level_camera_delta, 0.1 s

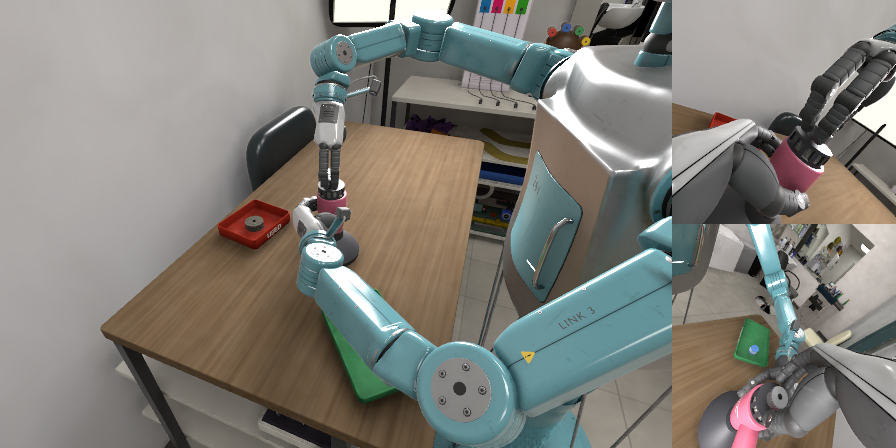R -6 346 637, 0 100 1, -15 1 -99, 40, tips 15 19 124, 24 75 125, 6 74 125. L -8 425 639, 53 22 82, 84 0 -54, 52, tips 15 -12 124, 21 -79 125, 4 -79 125. Base. Camera 541, 0 59 81, 100 0 0

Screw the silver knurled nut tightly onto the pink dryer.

R500501500500444500501t499500500i500500500m500500500 L501500501500500500485t504462491i499525495m500514497 B500500500
